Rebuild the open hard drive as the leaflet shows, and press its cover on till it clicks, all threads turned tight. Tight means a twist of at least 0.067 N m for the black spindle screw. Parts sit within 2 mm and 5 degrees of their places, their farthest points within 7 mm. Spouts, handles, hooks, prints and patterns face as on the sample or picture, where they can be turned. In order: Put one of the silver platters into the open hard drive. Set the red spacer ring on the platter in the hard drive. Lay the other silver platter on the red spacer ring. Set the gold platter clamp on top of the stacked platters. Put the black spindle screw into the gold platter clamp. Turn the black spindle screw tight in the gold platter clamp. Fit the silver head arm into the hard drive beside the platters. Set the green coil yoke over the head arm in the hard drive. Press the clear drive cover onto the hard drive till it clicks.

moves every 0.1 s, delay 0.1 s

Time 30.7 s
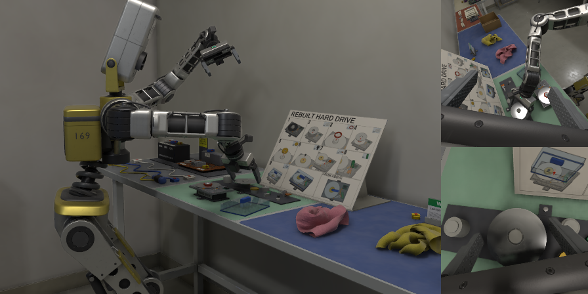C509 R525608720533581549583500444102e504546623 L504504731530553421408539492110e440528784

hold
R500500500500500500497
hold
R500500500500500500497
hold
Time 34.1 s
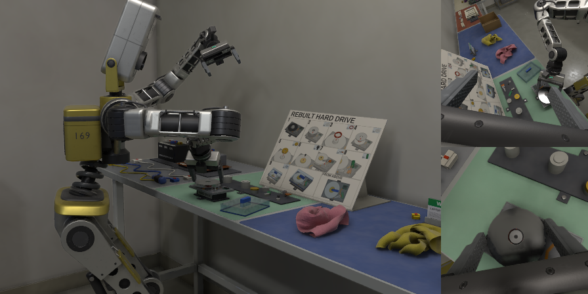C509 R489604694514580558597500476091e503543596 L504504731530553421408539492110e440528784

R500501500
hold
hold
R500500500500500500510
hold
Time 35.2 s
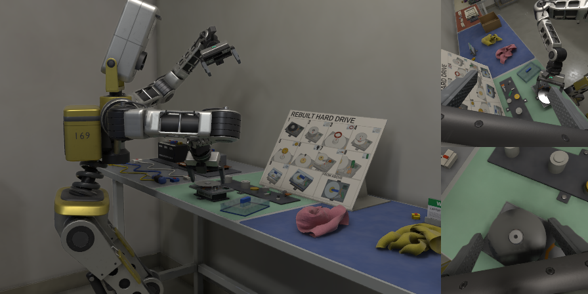C509 R490603694515580558597500476098e503542595 L504504731530553421408539492110e440528784

R522488503500507500460e500489500
R534494505500511500481e501492503
R543501507500515501500
R547505507500517501500
R547505506499516500500
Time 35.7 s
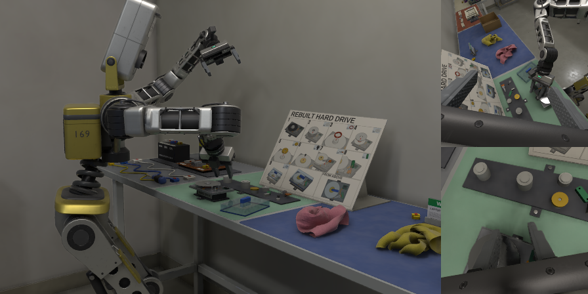C509 R509600697527581553589501454042e504540598 L504504731530553421408539492110e439527784

R546504506499516500500e502502514
R544504505500516500500e503502515
R539505504500514500500e503504514
R530507504500511500500e502504513
R516512502500506500500
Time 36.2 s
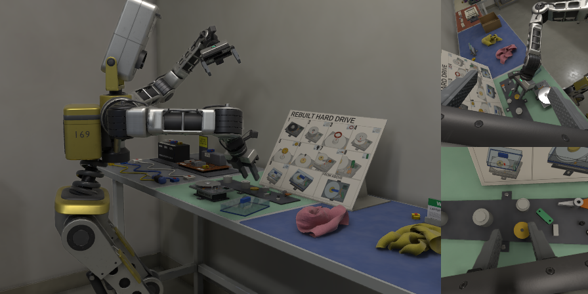C509 R531603699539582543573501432042e505542606 L504504731530553421408539492110e439527784

R506510501
R500506500
hold
hold
hold
R500504499
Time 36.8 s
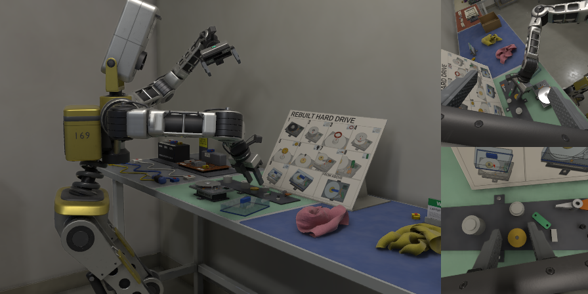C509 R533606700540581542572501431042e505544607 L504504731530553421408539492110e440527784

R500509499
R500510500
R499509500
R499506500
hold
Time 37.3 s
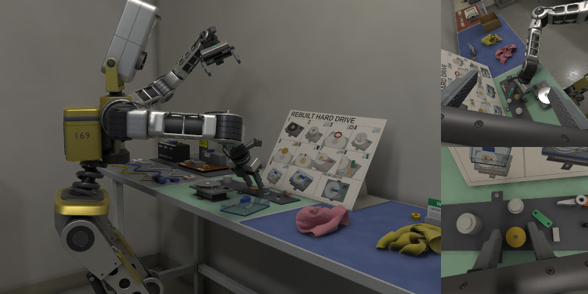C509 R533610699540581542572501431042e505546607 L504504731530553421408539492110e440527784

hold
R500499500500500500497
hold
R501500500500500500497
hold
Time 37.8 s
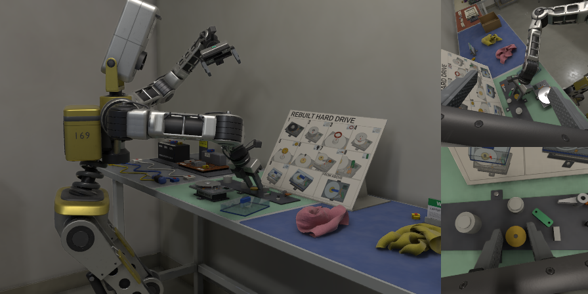C509 R533610699540581542572501431039e505546607 L504504731530553421408539492110e440527784

R500500500500500500497
hold
R500500500500500500497
hold
R500500500500500500497
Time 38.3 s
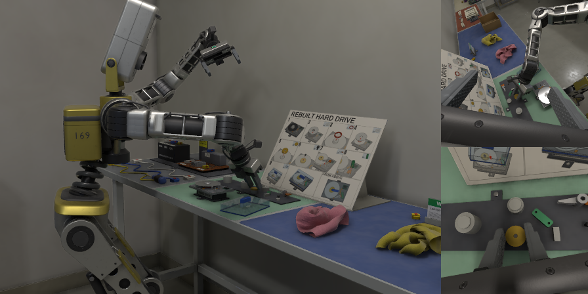C509 R533610699540581542572501431030e505546607 L504504731530553421408539492110e440527784

hold
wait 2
R500495500
R498489500
R491483498500501500500
R481481497500502500500
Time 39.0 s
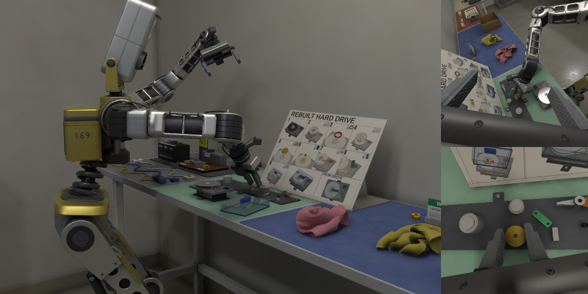C509 R531606699540581542572501430030e505544606 L504504731530553421408539492110e440527784

R469485496500504500500e499489497
R459491494500505500500e500492502
R455493493500506500500
R454493493500506500500
R454494493499505500500
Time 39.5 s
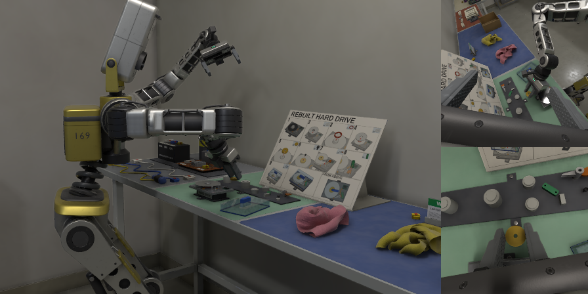C509 R512600696544581539566501425030e505541606 L504503731530553421408539492110e440527784

R455494494500505500500e501498517
R461497495500505500500e501499519
R470501495500504501500e500503517
R483506497500502501500e500505510
R494509499
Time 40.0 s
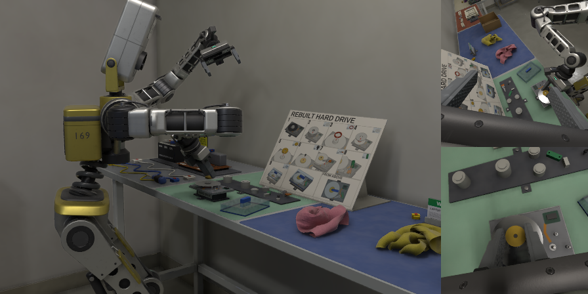C509 R491599693547581535559501419030e505542615 L504503731530553421408539492110e440527784

R499507500
hold
hold
hold
R500503500
R500505500
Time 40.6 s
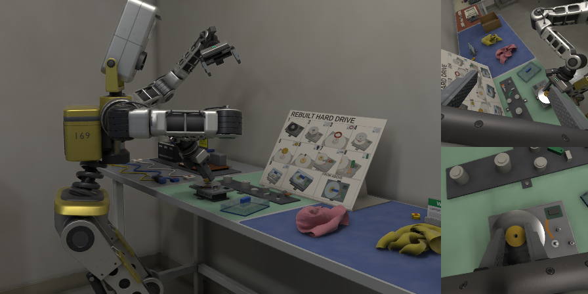C509 R490601693547581535559501419030e505543615 L504504731530553421408539492110e440528784

R500505500
R500504500
R500503500
hold
hold
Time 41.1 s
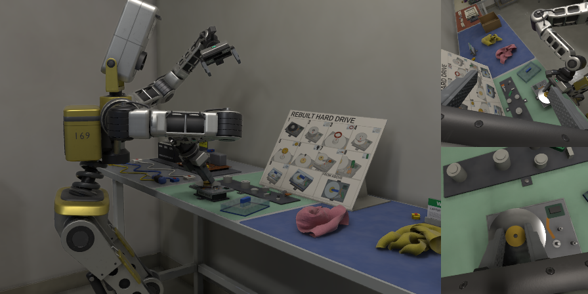C509 R490603693547581535559501419030e505545615 L504504731530553421408539492110e440528784

R500500500499500500511
hold
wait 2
R500499500
R500494500
R502488500500499500477
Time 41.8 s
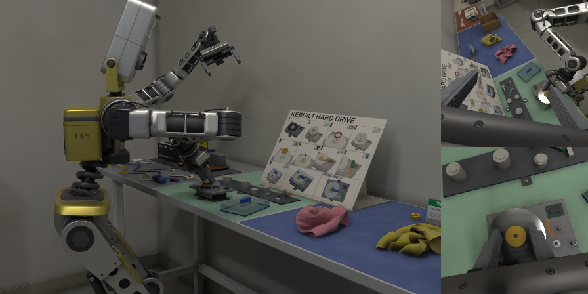C509 R490603693547581534559500419041e505544616 L504504731530553421408539492110e440528784

R511487498498496502500
R521491495494492503500
R530497494492488504500
R534503493491486505500
R536505492491485506500e497490482
